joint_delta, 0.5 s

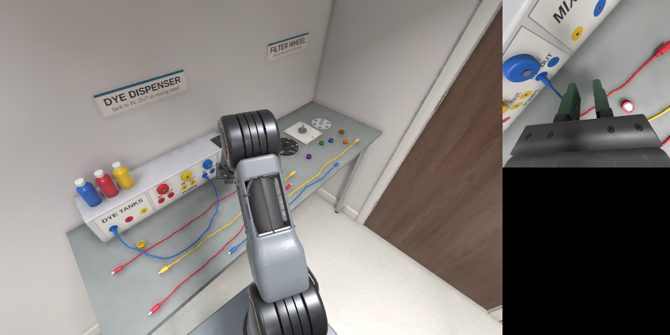R joints 20 40 106 126 0 65, 577 -193 82, 52 -20 -83, -49 -86 -11, 24. Torso joints 515. Base. Camera 5 117 747, 57 -43 -70, -60 -80 0

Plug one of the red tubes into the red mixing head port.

R471546435329229895500 B500500500
